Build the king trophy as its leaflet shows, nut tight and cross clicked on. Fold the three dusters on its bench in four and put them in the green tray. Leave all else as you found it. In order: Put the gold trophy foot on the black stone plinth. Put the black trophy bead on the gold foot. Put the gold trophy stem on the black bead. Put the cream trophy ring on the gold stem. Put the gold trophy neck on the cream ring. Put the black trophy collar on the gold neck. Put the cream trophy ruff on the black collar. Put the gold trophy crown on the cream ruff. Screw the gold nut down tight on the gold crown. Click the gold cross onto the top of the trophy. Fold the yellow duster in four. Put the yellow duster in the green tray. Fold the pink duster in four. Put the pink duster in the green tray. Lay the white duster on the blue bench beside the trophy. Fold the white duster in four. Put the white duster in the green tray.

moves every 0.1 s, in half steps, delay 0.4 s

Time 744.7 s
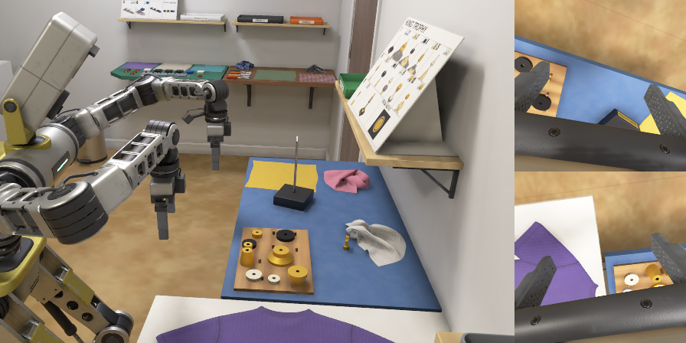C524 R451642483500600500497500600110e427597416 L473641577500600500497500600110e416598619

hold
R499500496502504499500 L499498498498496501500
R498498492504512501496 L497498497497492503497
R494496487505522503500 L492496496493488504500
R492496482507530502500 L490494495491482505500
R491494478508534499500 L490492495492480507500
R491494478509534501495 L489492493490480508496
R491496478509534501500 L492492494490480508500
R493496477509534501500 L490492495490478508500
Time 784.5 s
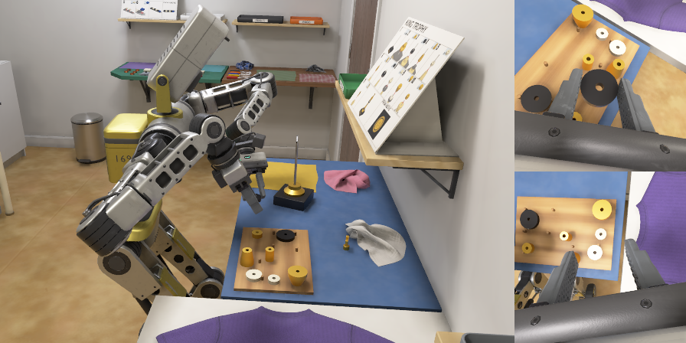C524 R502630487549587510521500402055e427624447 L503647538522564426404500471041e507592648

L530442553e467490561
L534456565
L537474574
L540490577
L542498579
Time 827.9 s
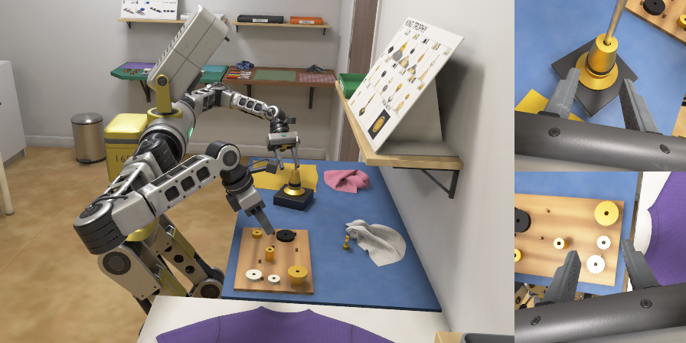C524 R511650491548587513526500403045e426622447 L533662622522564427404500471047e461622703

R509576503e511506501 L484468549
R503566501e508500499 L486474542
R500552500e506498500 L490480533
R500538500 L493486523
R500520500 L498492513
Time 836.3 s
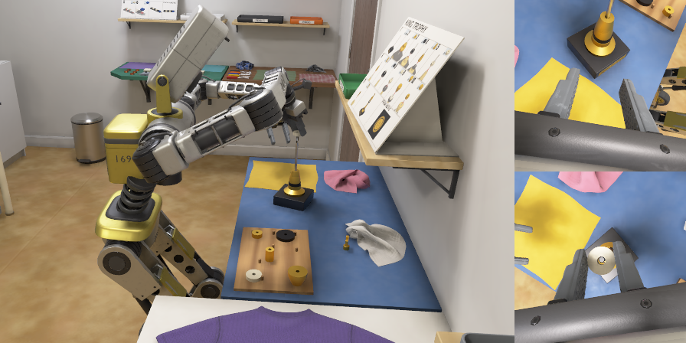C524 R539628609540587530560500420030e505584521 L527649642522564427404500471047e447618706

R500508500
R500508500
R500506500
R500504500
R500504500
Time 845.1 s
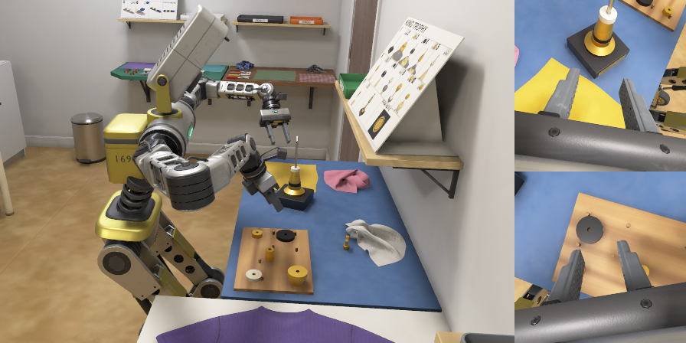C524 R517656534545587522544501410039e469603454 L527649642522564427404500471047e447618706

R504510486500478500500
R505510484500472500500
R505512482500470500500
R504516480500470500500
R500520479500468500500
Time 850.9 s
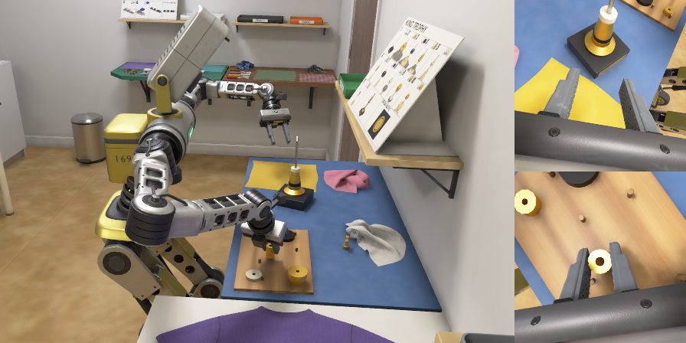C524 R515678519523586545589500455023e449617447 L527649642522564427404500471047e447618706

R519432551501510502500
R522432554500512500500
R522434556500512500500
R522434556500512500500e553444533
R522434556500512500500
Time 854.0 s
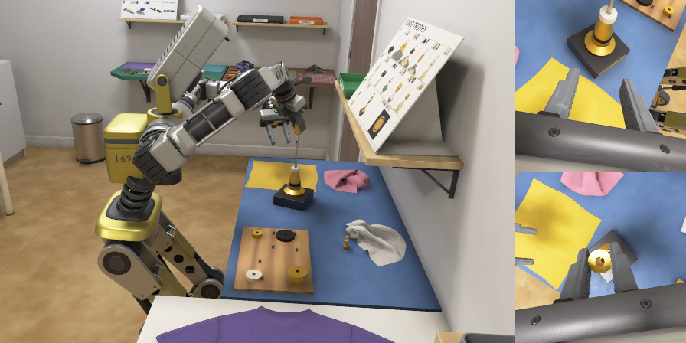C524 R540624609541586530560500420023e498572523 L527649642522564427404500471047e447618706

R500506500
R500508500
R500508500
R500508500
R500508500
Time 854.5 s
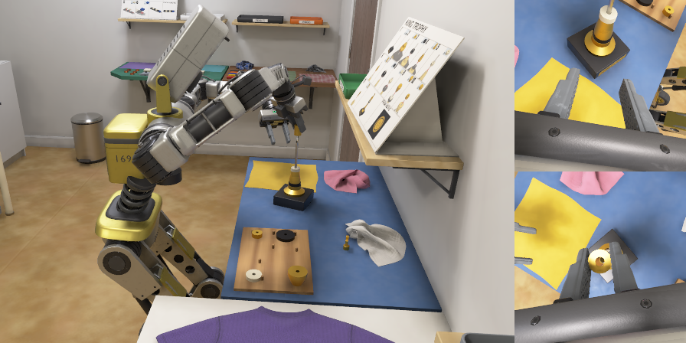C524 R539625609540586530560500420023e498572523 L527649642522564427404500471047e447618706

R500508500
R500510500
R500512500
R500512500
R500510500
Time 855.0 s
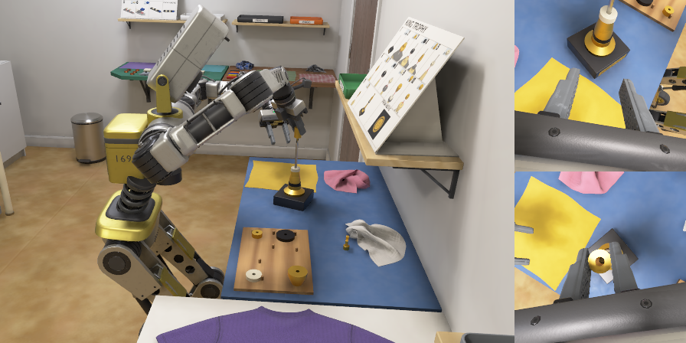C524 R539627609541586530560500420023e498573523 L527649642522564427404500471047e447618706

R500510500
R500510500
R500512500
R500512500
R500512500
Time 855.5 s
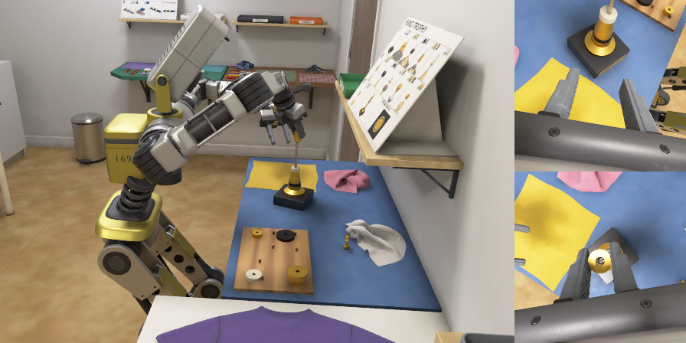C524 R539630609541586530560500420023e499574523 L527649642522564427404500471047e447618706

R500510500
R500510500
R500510500
R500512500
R500512500
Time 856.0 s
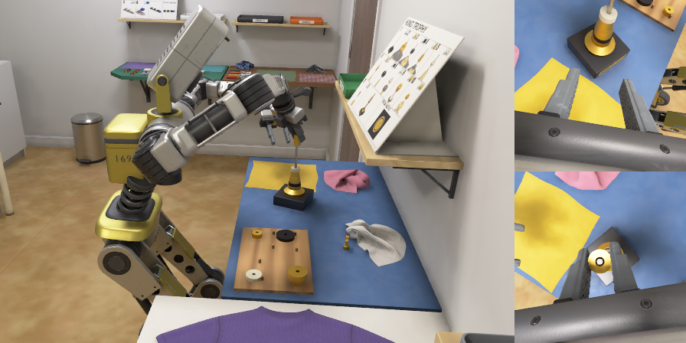C524 R539634609540586530560500420023e500575524 L527649642522564427404500471047e447618706

R500512500
R500510500
R500510500
R499512498
R499512498
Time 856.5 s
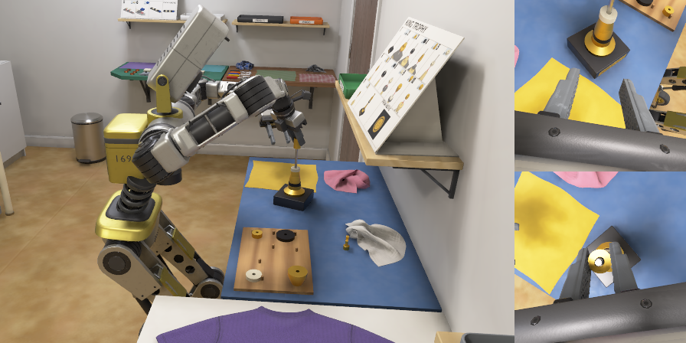C524 R539637609540586530560500420023e500576524 L527649642522564427404500471047e447618706

R500510500
R500510500
R500512500
R500512500
R500512500
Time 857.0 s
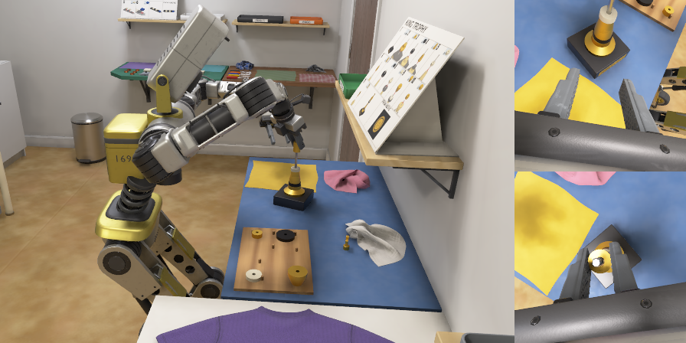C524 R539640609540586530560500420023e501577524 L527649642522564427404500471047e447618706

R500510500
R500510500
R500510500
R500512500
R500512500e499498504
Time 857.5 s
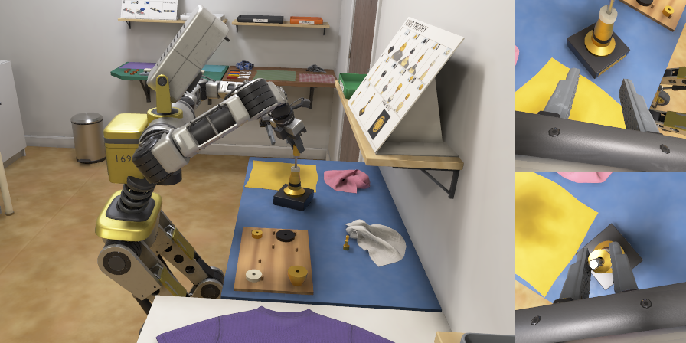C524 R539643609541586530560500420023e502578524 L527649642522564427404500471047e447618706

R500512500
R500510500
R500510500
R500510500
R500512500
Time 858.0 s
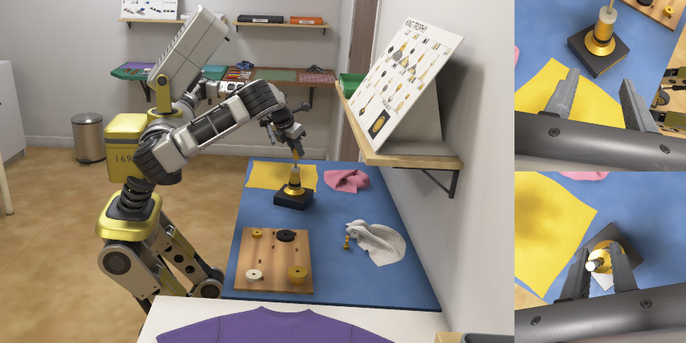C524 R539646609540586530560500420023e502578525 L527649642522564427404500471047e447618706

R500512500
R500512500
R500512500
R500510500
R500510500
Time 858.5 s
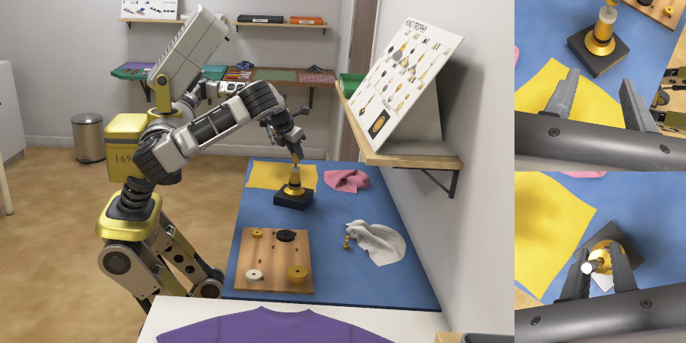C524 R539649609540586530560500420023e502579526 L527649642522564427404500471047e447618706

R500510500
R500510500
R500508500
R500506500
hold
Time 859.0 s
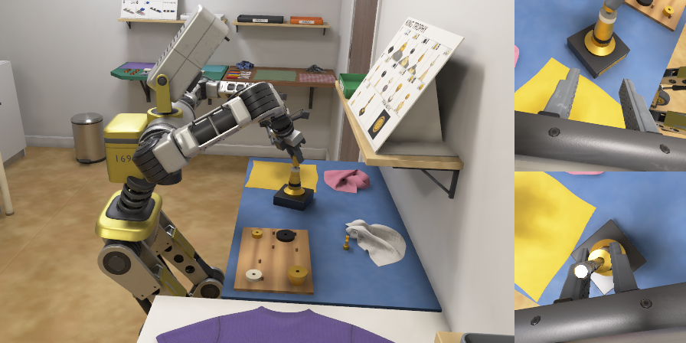C524 R539652609540586530560500420023e503580526 L527649642522564427404500471047e447618706

hold
R499500498500500500513
hold
R500500500
hold
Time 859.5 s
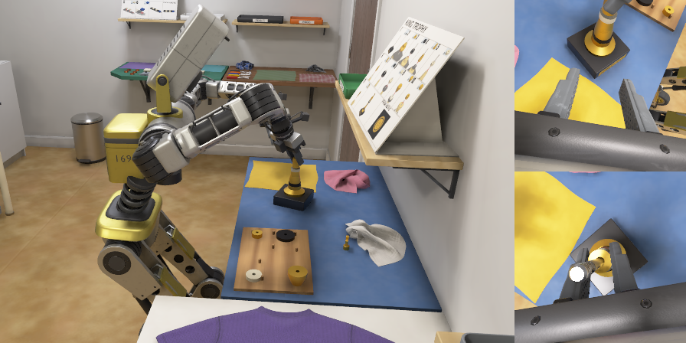C524 R540654609541586530560500420023e503581527 L527649642522564427404500471047e447618706

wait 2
R486488490
R469476476
R456462462
R448462450500502500505
R459480433498506501500
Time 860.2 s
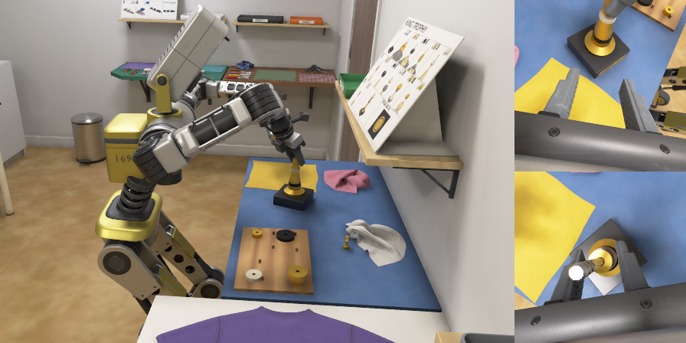C524 R538653608540587530560500420036e503580526 L527649642522564427404500471047e447618706

R478504419499510503506e477480436
R492520412501512502500e481490435
R499528412500512500505e485500435
R501532413498512501500e486508437
R501532413498512501506e484512438
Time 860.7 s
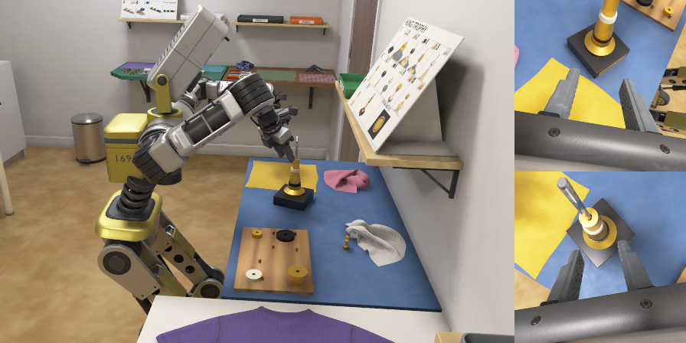C524 R528647592542587528556500417046e497572511 L527649642522564427404500471047e447618706

R501532413500512500500e483514436
R503532413500512500506e481516435
R501534413500512500500e483534428
R500536416498512501503e485554421
R502550428498510501500e495576426
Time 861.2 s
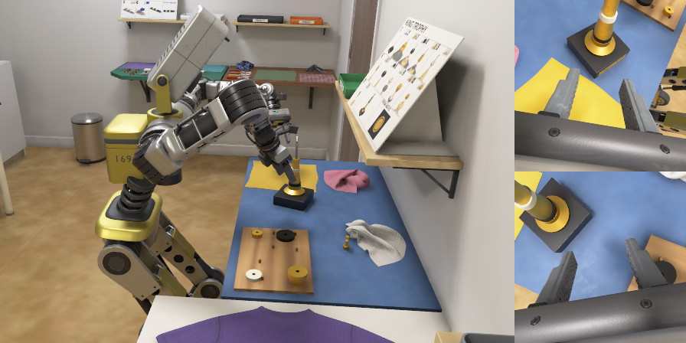C524 R528654571544586524548500412057e492574493 L527649642522564427404500471047e447618706

R501564445500508500500e502588441
R501570470e511572469 L500500500
R501566489e520556496
R500554500e520548502
R500540500e512546498
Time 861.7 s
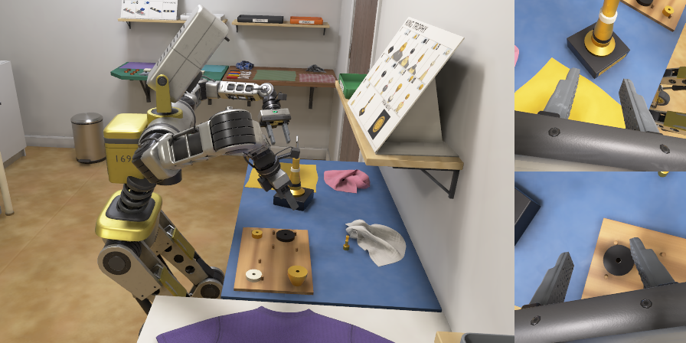C524 R528668548546586519538500407066e489590473 L527649642522564427404500471047e447618706

R500522500e506528498
Re502510499
hold
hold
hold
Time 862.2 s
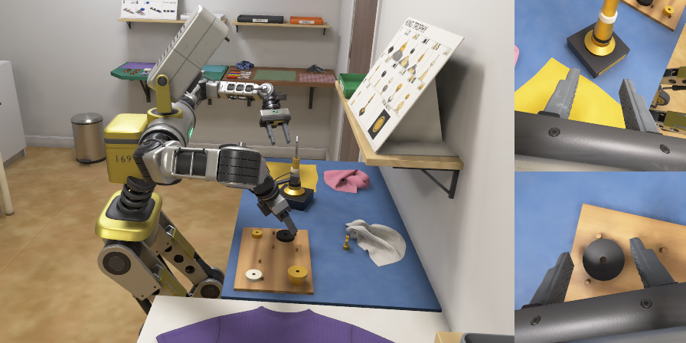C524 R528681547547586519537500407066e493602472 L527649642522564427404500471047e447618706

R500502500
R500506500
R500510500
R500512500
R500512500
R500510500
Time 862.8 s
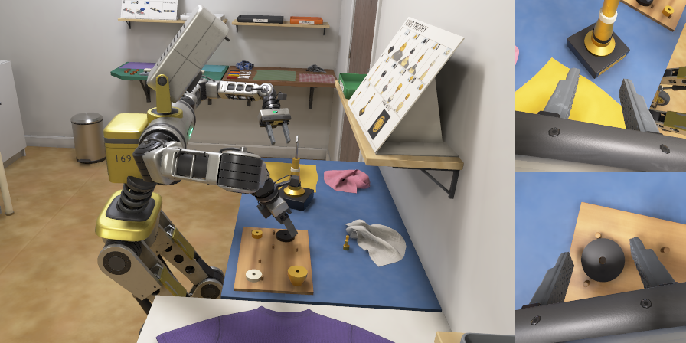C524 R528681547547586519537500407066e493603472 L527649642522564427404500471047e447618706

R498510501
R498510501
R500512500
R501510502
R501510502
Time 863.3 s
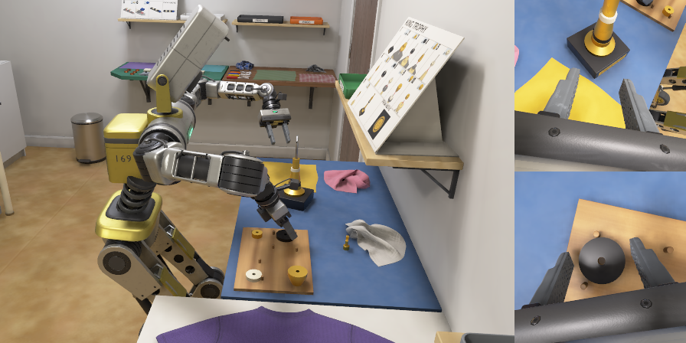C524 R528684547547586519537500407066e494605472 L527649642522564427404500471047e447618706

R500506500
R500504500
R500502500
R500502500
hold
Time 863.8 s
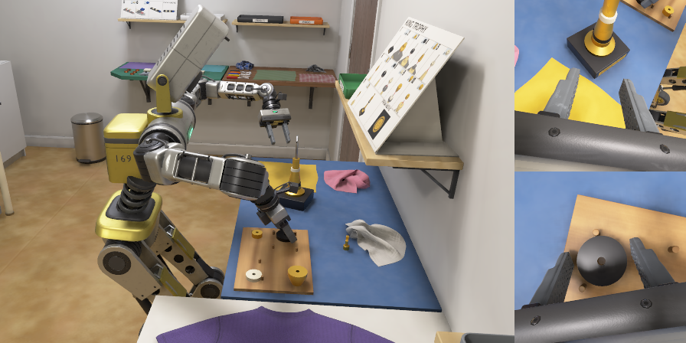C524 R528687547547586519537500407066e495607473 L527649642522564427404500471047e447618706

hold
R500502500500500500493
hold
R500502500498500501493
hold
R500502500500500500493
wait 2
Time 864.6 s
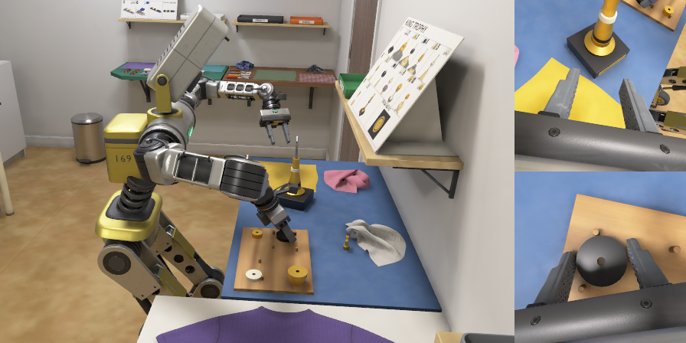C524 R528687547547586519537500407055e495607473 L527649642522564427404500471047e447618706

hold
R499502498500500500493
R499502498500500500504
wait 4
R500482500
R499458498e488468495
R497434499e481452494
R496420501
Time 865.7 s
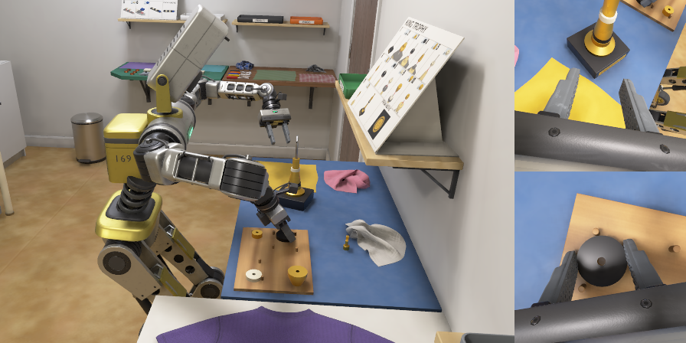C524 R528687547547586518537500407053e495607473 L527649642522564427404500471047e447618706

R499414509
R503414516501498502500
R506416525501494502500e487450513
R508418531500494500500e492448521
R507420535499494498500
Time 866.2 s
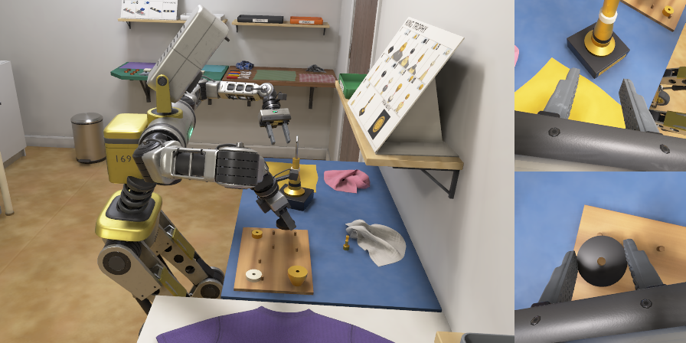C524 R528672547547586519537500407053e490596471 L527649642522564427404500471047e447618706

R510422537500492500500
R510422537500492500500
R510422537500494500500
R509422541500494500500
R510426543500492500500e503466535
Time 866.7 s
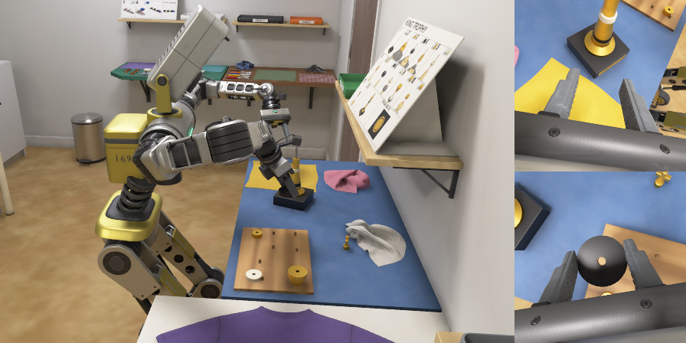C524 R530647556545587521543500410053e488584476 L527649642522564427404500471047e447618706

R513436553500492500500e508468544
R515448565502492499500
R515466577500492500500
R515482584500492500500
R515494585501492497500
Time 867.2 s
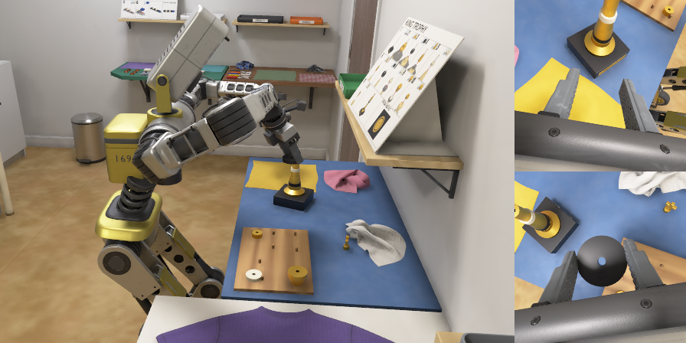C524 R532626568544587524549500413053e489575485 L527649642522564427404500471047e447618706

R515498585502492499500
R516500587502492499500
R515502585500494500500
R512506576499494498500e511504572
R510510564501494497500e507506559
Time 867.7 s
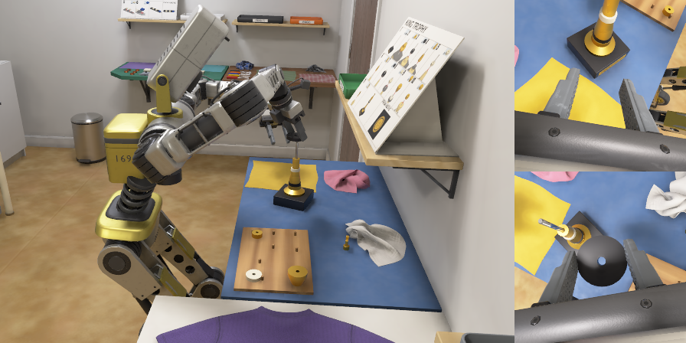C524 R536621590541587527555500417053e496573505 L527649642522564427404500471047e447618706

R507520540e507510534
R503526516e506510513
R501518502e504506501
Re502502499
hold
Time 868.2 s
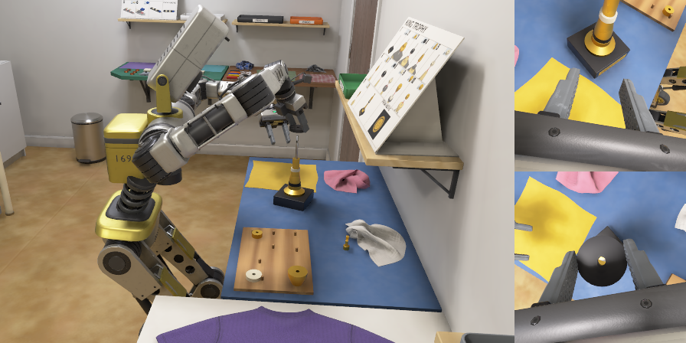C524 R539623608540587529560499420053e500575523 L527649642522564427404500471047e447618706

R500500500
hold
R500502500
R500506500
R500508500
R500508500
R500506500
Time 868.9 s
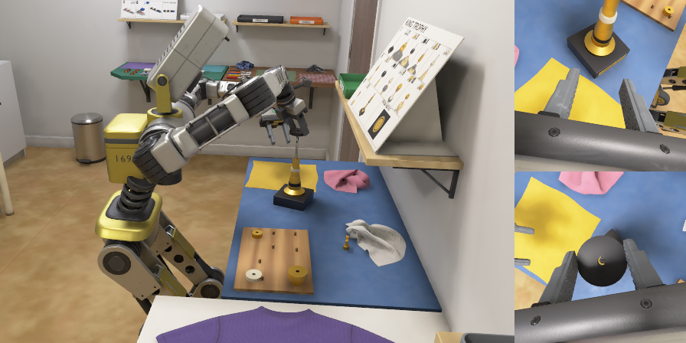C524 R539627609541586530559500420053e500576523 L527649642522564427404500471047e447618706

R500506500
R500506500
R500508500
R500510500
R500510500
